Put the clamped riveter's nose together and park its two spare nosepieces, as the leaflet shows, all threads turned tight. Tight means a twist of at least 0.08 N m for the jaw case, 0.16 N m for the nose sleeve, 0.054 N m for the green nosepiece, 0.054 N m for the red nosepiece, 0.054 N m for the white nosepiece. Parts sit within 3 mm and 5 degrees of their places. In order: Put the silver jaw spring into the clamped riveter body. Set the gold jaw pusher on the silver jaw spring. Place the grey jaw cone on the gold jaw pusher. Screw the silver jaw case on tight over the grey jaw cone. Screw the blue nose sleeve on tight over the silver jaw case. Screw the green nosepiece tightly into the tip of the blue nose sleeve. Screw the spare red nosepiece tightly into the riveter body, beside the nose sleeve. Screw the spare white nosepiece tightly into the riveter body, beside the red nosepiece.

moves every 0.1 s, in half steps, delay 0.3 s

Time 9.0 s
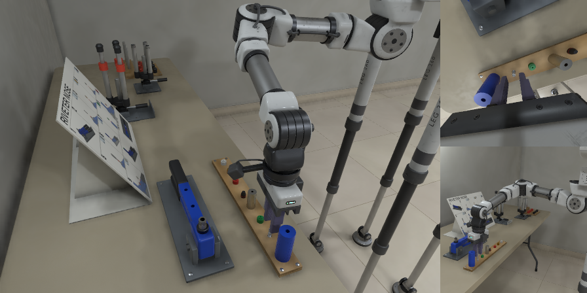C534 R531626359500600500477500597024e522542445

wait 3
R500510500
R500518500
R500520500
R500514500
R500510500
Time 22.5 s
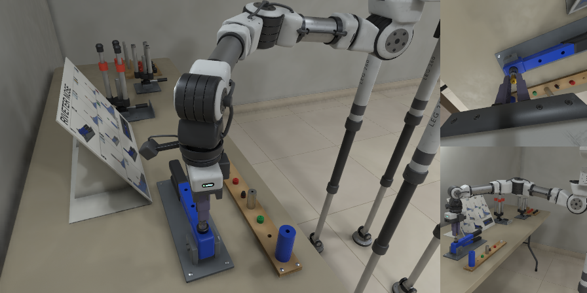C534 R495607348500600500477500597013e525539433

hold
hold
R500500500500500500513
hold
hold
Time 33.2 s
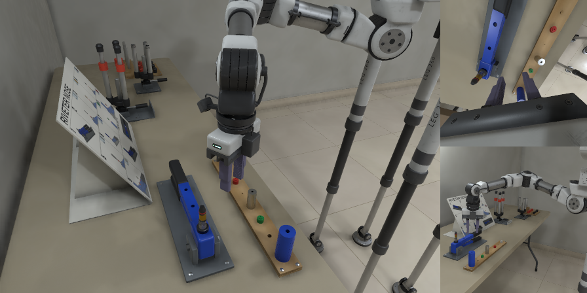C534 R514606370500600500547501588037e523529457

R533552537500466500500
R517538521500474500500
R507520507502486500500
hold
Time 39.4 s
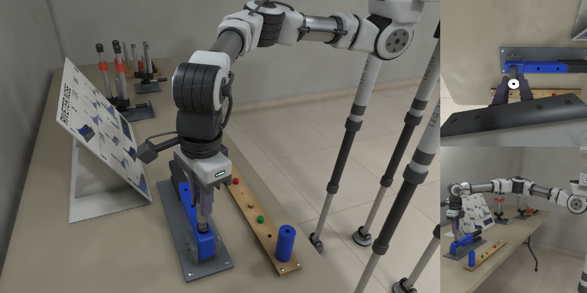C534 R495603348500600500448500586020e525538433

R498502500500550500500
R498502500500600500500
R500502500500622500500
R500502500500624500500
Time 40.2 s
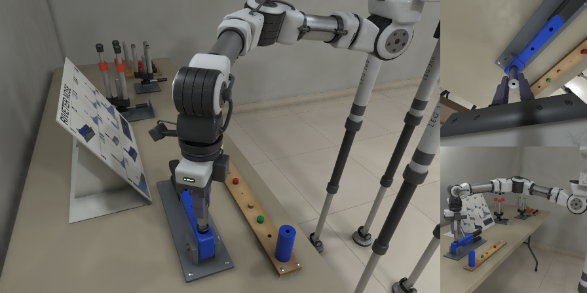C534 R495604348500600500546500589020e525536433

R500502500500624500500
R500500500500624500500
R498500500500624500500
R498500498500624500500
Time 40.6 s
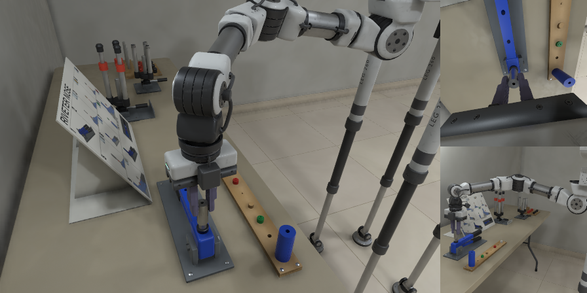C534 R495604348500600500598500520020e526533432

R498500498500624500500
R498500498500624500500
R498500500500624500500
R498500500498624500500
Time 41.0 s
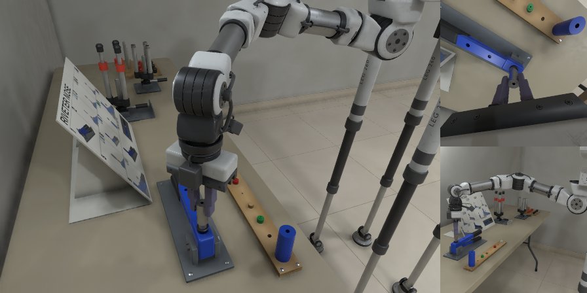C534 R495604348500600500577500437020e526530431

R498500500500624500500
R498500500500624500500
R498500500500624500500
R498500500500624500500
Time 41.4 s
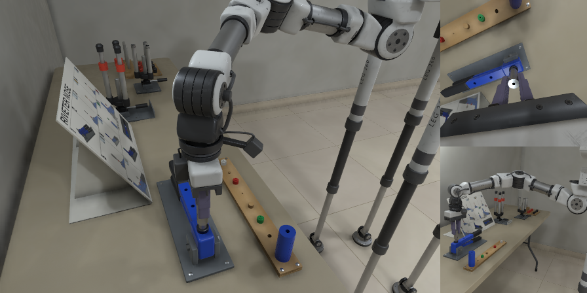C534 R495604348500600500500500400020e527527430

R498500500500624500500e510476487
R500500500500616500510
R500500500500574500500
R500500500500530500500
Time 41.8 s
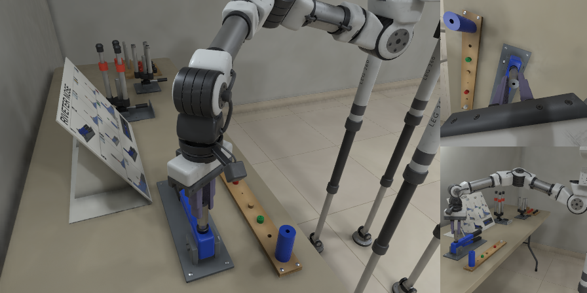C534 R495604348500600500416500446020e529524429

hold
hold
hold
hold
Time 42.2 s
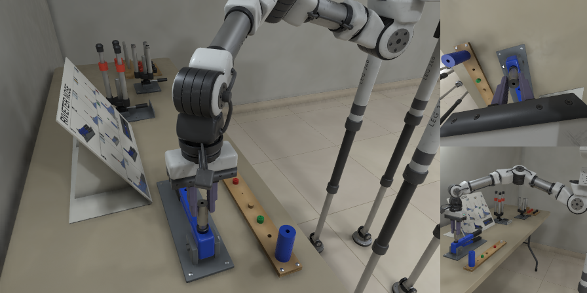C534 R495604348500600500406500466030e530522428

hold
R500500500500450500500
R500500500500400500500
R498502500500378500500
R498500500500378502500
R500500500500376502500
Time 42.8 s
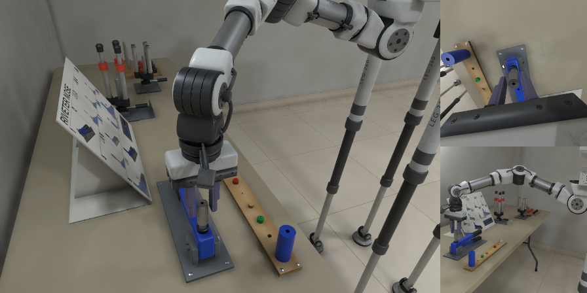C534 R495604348500600500416500446030e529523429

R502500500500376500500
R500502502502376500500
R498500500500376500500
R500500500500376500500
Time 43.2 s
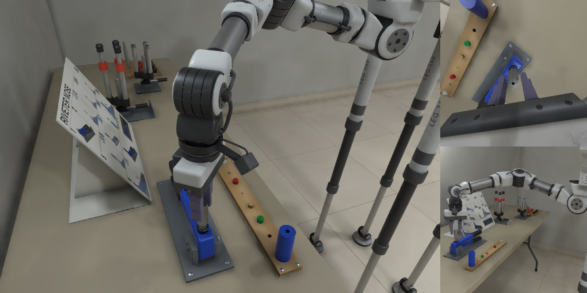C534 R495604348500600500500500400030e527527430

R500500500500376500500
R502500500500376502500
R500500500500376502500
R500500500500376500500
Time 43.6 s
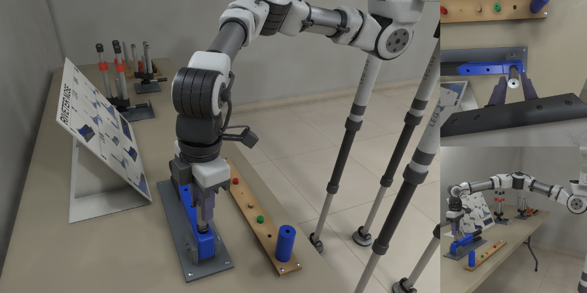C534 R495604348500600500570500429030e526531431

R500500500500376500500
R500502500500378500500
R500500500500378500500
R498500500500376500500
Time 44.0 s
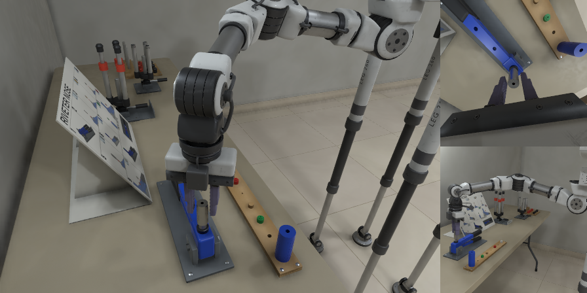C534 R495604348500600500600500510030e525534432

R500500500500376500500
R500500500502376500500
R500500500500376502500
R500500500500376500500
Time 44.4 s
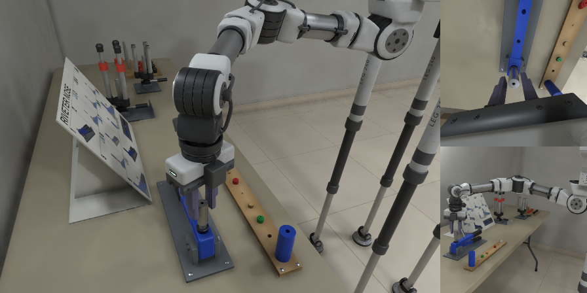C534 R495604347500600499555500583030e525536433

R500500502500384500481
R500500500500426500500
R500500498500470500500
hold
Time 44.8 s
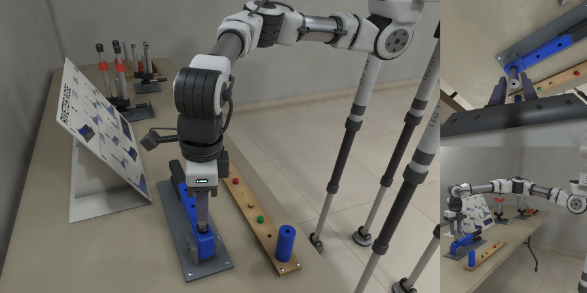C534 R495604348500600500462500592030e525538433

hold
R500500500
R500500500500508500500
R500500500500550500500
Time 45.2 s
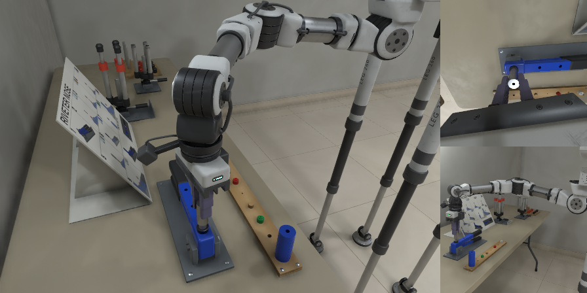C534 R495604347500600500450500586020e525539433

R500500500500596500500
R500500500500618500500e502486498
R500500500500622500500
R500500500500624500500
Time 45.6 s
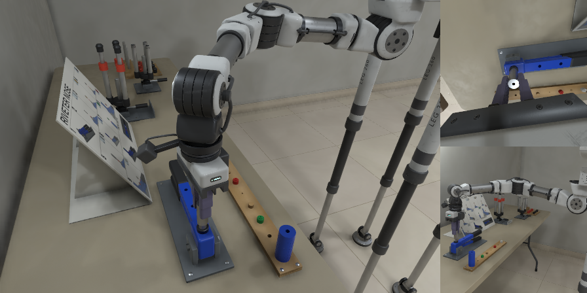C534 R495604348500600500482500598020e525538433

R500500500500624500500
R500500500500624500500
R500500500500624500500
R500500500500624500500
